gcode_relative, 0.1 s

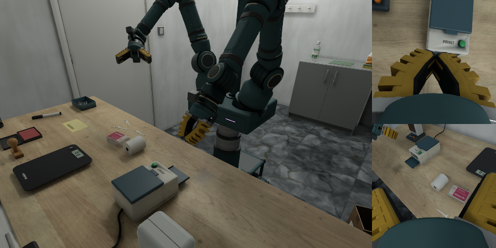R 479 -217 315, 63 68 -36, 73 -68 0, 87. L 621 223 183, 64 -9 -76, -9 -99 4, 0. Camera 1019 594 511, -64 -61 -46, -69 73 0

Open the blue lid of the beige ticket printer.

T1 G91 G1 X0.0 Y0.1 Z0.0
T2 G91 G1 X4.8 Y-8.0 Z-8.1 A0.7 B1.5 C0.6 S0.3
